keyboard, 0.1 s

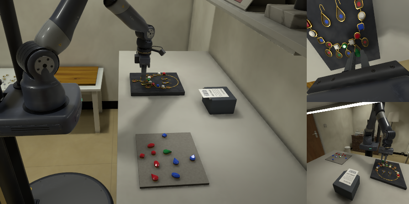R -24 542 1139, 0 100 0, 10 0 -99, 17. Base. Camera 1428, 2 51 86, 100 -4 0

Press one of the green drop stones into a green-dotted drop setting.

> x17
